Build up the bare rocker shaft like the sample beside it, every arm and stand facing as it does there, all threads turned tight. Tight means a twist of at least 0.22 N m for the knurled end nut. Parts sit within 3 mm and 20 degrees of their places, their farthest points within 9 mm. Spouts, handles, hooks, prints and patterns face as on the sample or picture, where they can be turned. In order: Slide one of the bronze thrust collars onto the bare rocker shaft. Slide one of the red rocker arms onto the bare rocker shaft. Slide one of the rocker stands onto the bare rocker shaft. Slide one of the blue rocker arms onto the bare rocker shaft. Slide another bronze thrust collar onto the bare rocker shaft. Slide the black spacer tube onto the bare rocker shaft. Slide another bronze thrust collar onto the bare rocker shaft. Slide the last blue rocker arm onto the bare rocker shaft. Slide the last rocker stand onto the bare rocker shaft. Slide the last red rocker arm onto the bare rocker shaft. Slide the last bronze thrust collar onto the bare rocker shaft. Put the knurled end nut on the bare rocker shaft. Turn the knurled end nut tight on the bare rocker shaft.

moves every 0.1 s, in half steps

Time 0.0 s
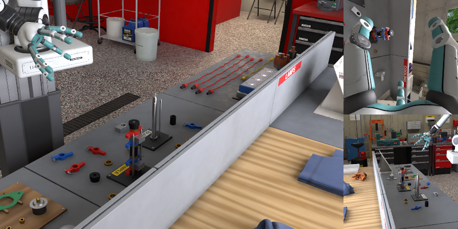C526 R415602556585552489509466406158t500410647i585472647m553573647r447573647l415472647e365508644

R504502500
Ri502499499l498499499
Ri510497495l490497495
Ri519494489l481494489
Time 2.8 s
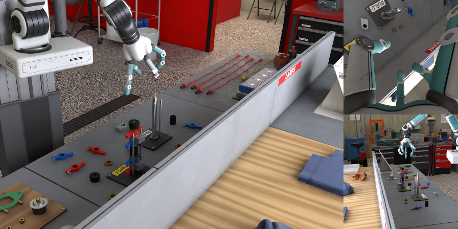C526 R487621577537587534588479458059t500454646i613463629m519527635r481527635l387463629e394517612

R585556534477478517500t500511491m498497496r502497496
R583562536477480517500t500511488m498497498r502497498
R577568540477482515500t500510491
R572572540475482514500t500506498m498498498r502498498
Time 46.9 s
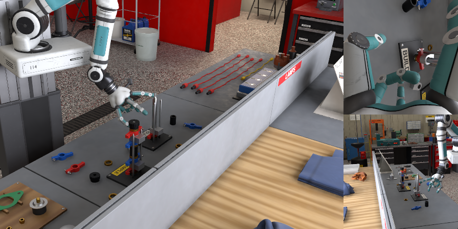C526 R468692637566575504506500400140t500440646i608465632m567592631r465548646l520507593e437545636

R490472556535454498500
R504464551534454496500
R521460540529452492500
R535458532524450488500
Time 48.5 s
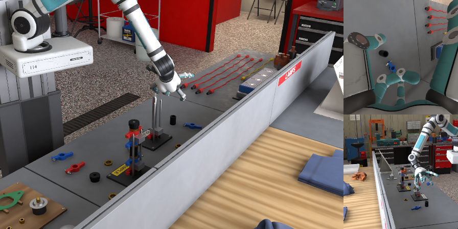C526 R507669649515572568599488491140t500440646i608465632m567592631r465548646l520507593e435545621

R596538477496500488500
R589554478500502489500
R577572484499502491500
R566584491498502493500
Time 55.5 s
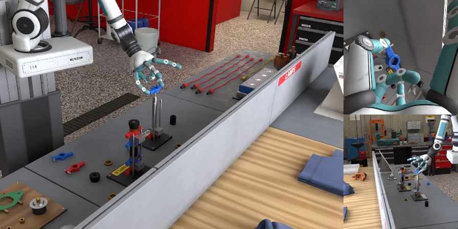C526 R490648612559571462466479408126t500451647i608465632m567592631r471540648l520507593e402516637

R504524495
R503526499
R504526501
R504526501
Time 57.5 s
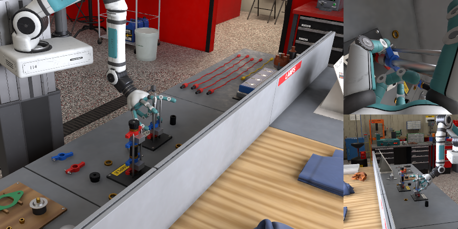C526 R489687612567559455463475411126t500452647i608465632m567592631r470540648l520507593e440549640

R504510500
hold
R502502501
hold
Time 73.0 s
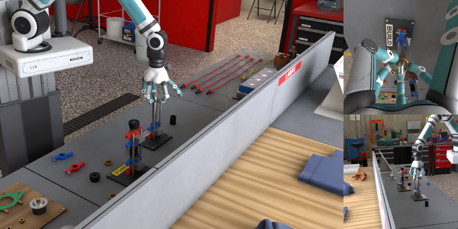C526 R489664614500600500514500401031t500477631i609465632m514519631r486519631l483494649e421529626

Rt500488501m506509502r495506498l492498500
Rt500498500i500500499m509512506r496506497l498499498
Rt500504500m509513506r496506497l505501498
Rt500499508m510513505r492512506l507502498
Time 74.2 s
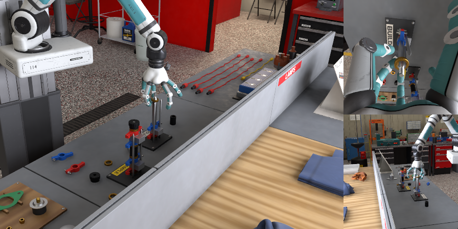C526 R489665614500600500514500401089t500466643i609465632m547565639r475534640l487496646e421529626

R506502502498500489500m504506500l509503494
R504504501497500480500m504506500l506502495
R502506501495500473500m504506500l504501497
R502508501493500467500m504505500l502499499
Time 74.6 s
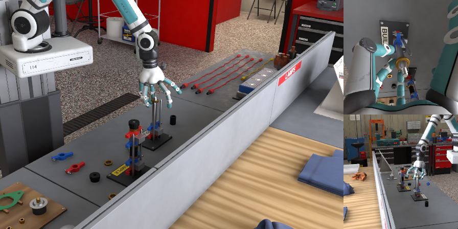C526 R488666614516599497513495401095t500466643i609465631m553572639r475535641l487496644e417526627

R499510502493500463500m504505500l500498501
R497512501493500463500m504505499l498498503
R496514500494500464500m504505499l496498504
R496518500494500464500m504506499l496500503
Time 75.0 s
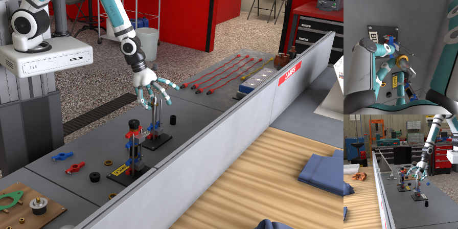C526 R488668614542590492511487401101t500466643i609465631m557578638r475535641l483493648e413523628

R495518502494502464500m504505498l498502502
R496520505493506467500m503505498l501502499
R498520506493514472500m502503499l503501498
R500516504493524478500
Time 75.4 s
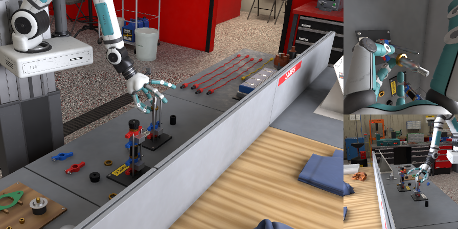C526 R487671615561578484499481402105t500466643i609465631m561584636r475535641l484495648e418526629

R500512504494530483500l502500498
R502510505494534487500l502500498
R504512506495534490500l501500498
R502520505497528492500l501500498
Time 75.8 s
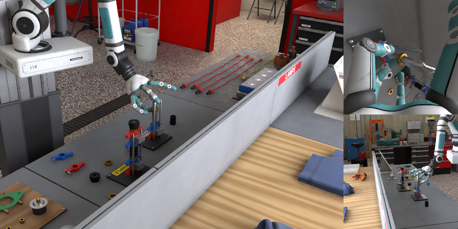C526 R487673615562571466473478406106t500466643i609465631m562585636r475535641l485495646e423530636

R503528503497522497500l500500499
R504538501498512499500l499500501
R504546501
R503540499500500500500
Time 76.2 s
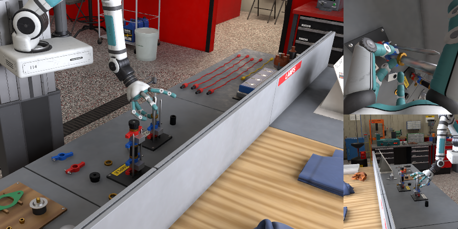C526 R487681615560570460466477409106t500466643i609465631m562584636r475535641l484495646e431537639

R503528499
R499520502
R496514505
R496512505
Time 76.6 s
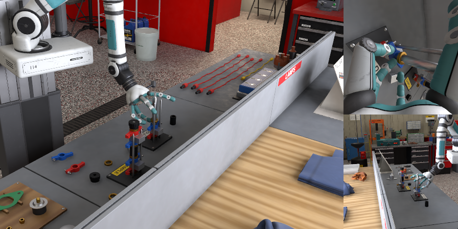C526 R486685616560569460466478409106t500466643i609465631m562584636r475535641l484495646e434541640

R496512505
R496508505
R496504505t500498501m502503498r500499502
Rt500496503m504506497r501498504
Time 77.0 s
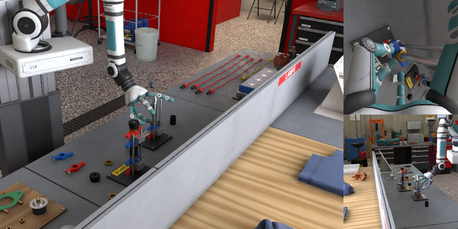C526 R485686617560570460466478409107t500465643i609465631m562586635r474535642l484495646e435542641

R502502501t500495503r502497503
Rm503505497r502498503
Rt500498501m502503498r501499502
R500502500r500500502
R491498507t500499501
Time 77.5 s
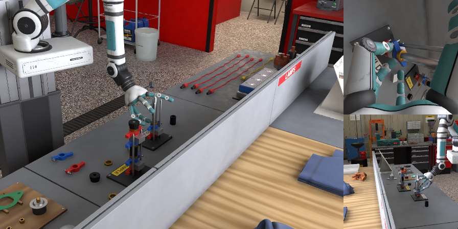C526 R484686617560570460466478409114t500460646i609465631m567592632r476533646l484495646e435542641

R482492514
R478482519
R481470523501498498500
R501450526500496494500
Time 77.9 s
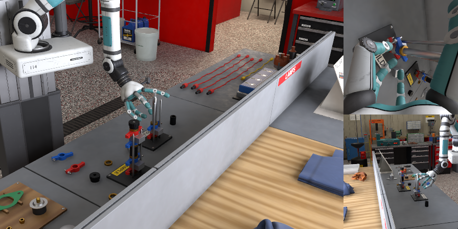C526 R480681621561569461466478409115t500459647i609465631m567593631r476533647l484495646e431538644

R525432529502494490500
R546436543502492490500
R555452557501490492500
R559482571501488496500
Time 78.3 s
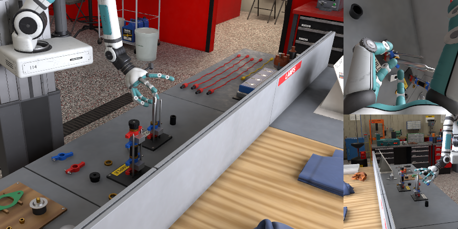C526 R488668630568565465470481406115t500459647i609465631m567593631r476533647l484495646e422529648

R556512577501488503500
R553540575502488507500
R547558569501490509500
R540572558500490511500
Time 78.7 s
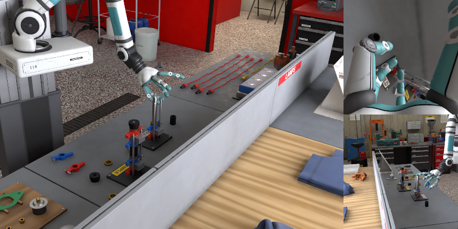C526 R499675647568568471479481404115t500459647i609465631m567593631r476533647l484495646e427536656

R537580548500492511500
R533578536501496509500
R529572524499498508500
R522554510
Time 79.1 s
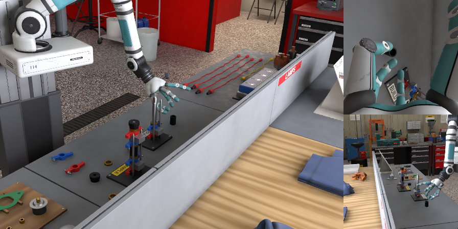C526 R506691655564572473483479404115t500459647i609465631m567593631r476533647l484495646e436550662

R515536501501500503500
R509518499
R504506500
hold
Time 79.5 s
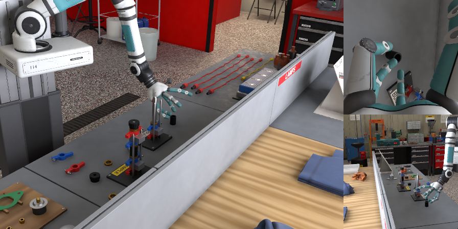C526 R507696656563573473484479404115t500459647i609465631m567593631r476533647l485495646e439554662

hold
Rl508502499
Rl516505490
Rl516505490
Rl515505489
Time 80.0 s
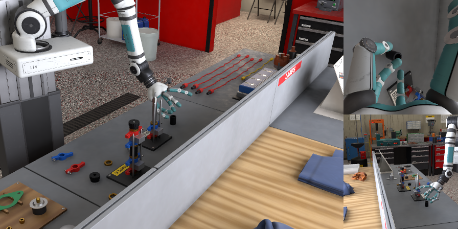C526 R507696655563573473484479404115t500459647i609465631m567593631r476533647l498499639e439554662

Rl514505487
Rl513504487
Rl513504486
Rl510503486
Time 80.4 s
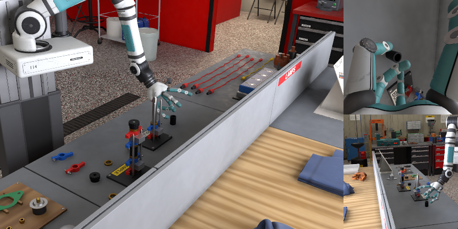C526 R507696655563573473484479404115t500459647i609465631m567593631r476533647l513504625e439554662

Rl507502489
Rl504501491
Rl502501492
Rl501501493
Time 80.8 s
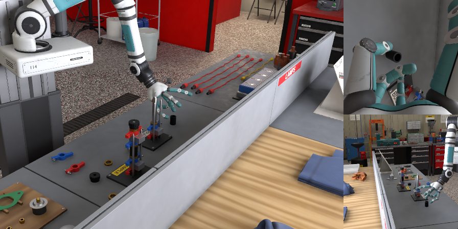C526 R507696655563573473484479404115t500459647i609465631m567593631r476533647l520506612e439554662

R504504500l501501493
R510510497l501500493
R514518492l500500493
R514526492l500500494
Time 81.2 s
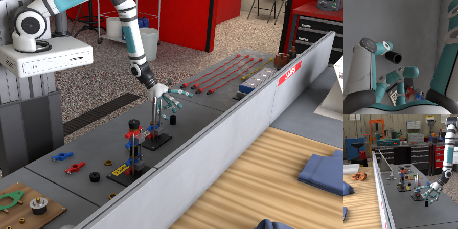C526 R509698655563573473484479404115t500459647i609465631m567593631r476533647l521507603e440556661

R510528495l499500494
R507526498l499500494
R504518500l499500494
R502512501
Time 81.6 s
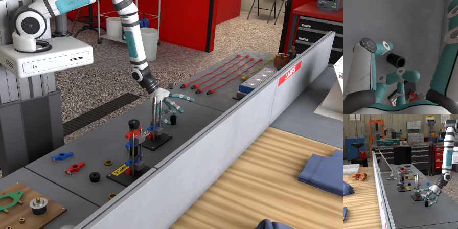C526 R510703654563573473484479404115t500459647i609465631m567593631r476533647l520507595e442560661

hold
hold
hold
Rt500516501r505494502
hold
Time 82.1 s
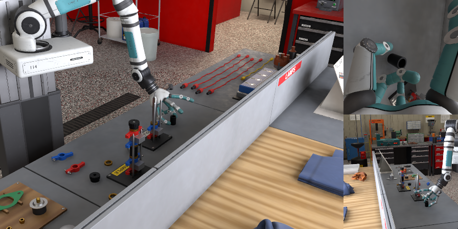C526 R510703654563573473484479404112t500463647i609465631m567593631r476532647l520507594e442561662

Rt500517499r505494502
Rr505493501
Rr505492500
Rr506491499
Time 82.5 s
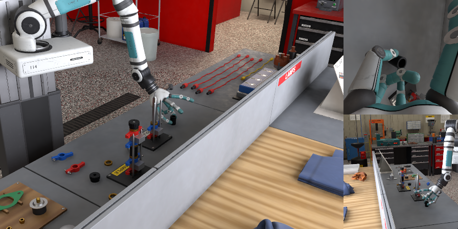C526 R510703654563573473484479404094t500479647i609465631m567593631r483524649l520507594e442561662

Rr507490498
Rr506492498
Rr506492497
Rt500502500r509488495
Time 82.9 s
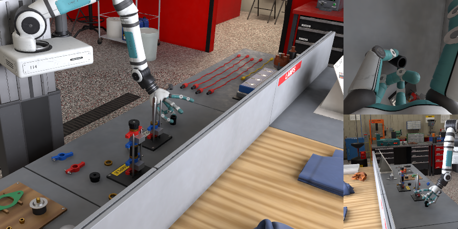C526 R510703654563573473484479404089t500478647i609465631m567593631r488517648l520507594e442561662

Rt500503499r509487493
Rt500506498r508486492
R503500499t500509496r506485491
R503488499t500512495r502485492
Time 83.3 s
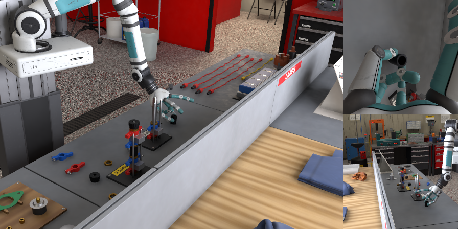C526 R510703654563573473484479404087t500476648i609465631m567593631r493514647l520507594e442561661

R503474499t500515493r500485492
R500454494
R495438485
R488424474499502502500
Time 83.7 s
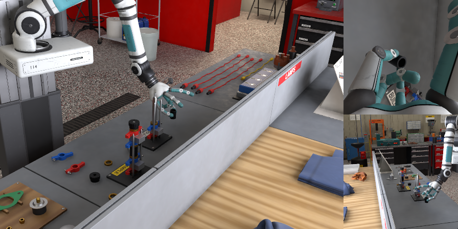C526 R509693653563573473484479404088t500480647i609465631m567593631r487515648l520507594e438552659

R484416464499504504500
R479412458
R478414457499502502500
R475416454499504502500
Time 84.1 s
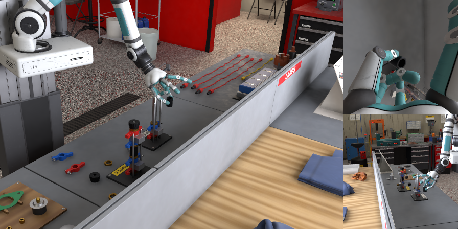C526 R504674644561574472482478404088t500480647i609465631m567593631r486515648l520507594e427535652

R475418452499504502500
R475422448499504502500
R472426443500506500500
R471432436501510498500
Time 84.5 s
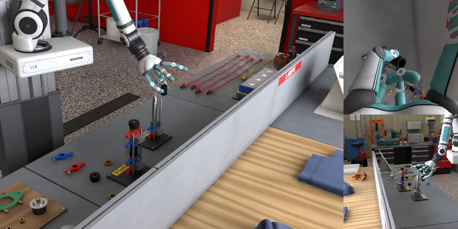C526 R497656632560574470479479405088t500480647i609465631m567593631r486515648l520507594e411521644

R472442432501512498500
R475458431499514497500
R478474434498514499500
R482490451500512500500
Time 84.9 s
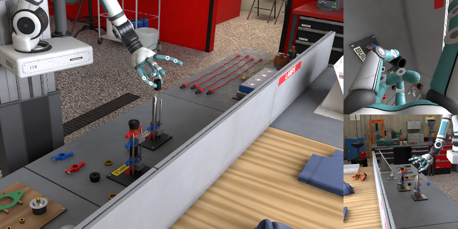C526 R491645617559573465470479407088t500480646i609465631m567593631r486515648l520507594e399515638

R489500468500508500500
R497502484
hold
hold
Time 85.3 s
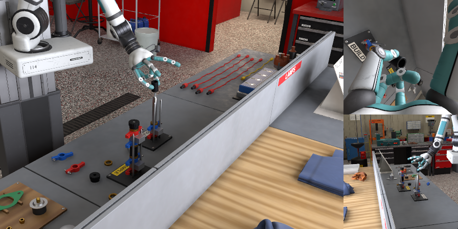C526 R489645613557573463467479408088t500480646i609465631m567593631r485515648l520507594e398514637

hold
R506510502
R506520500499502502500
R506524500
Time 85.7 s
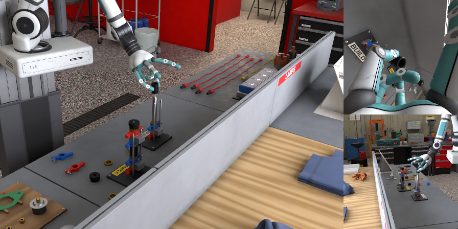C526 R489648613557573462466479408088t500480646i609465631m567593631r485515648l520507594e401515637

R504524500500500500500
R504524501
R502528501
R504526501
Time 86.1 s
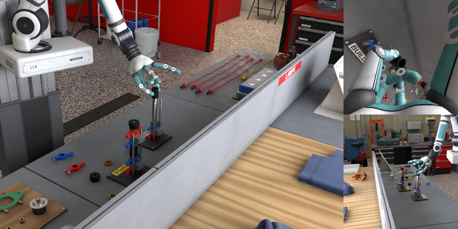C526 R489653613557573462466479408088t500480646i609465631m567593631r486515648l520507594e406518637

R502526501
R502526501498500499500
R502528501497500497500
R502530501495500492500
